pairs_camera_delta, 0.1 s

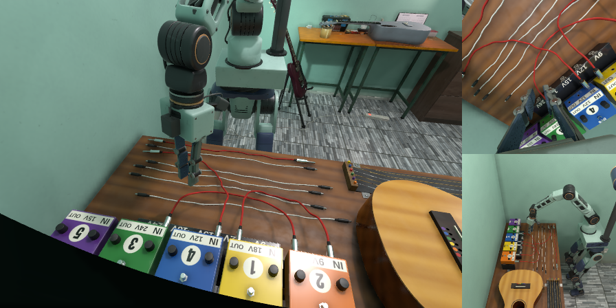R -103 47 519, -10 80 59, 76 44 -47, 24. Base. Camera 545, 1 -73 -69

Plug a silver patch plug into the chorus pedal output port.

position x=-35 y=-35 z=+37 rotation rx=+0.2 ry=+10.0 rz=+9.8 | base forward=+0 left=+0 turn_left=+0.0
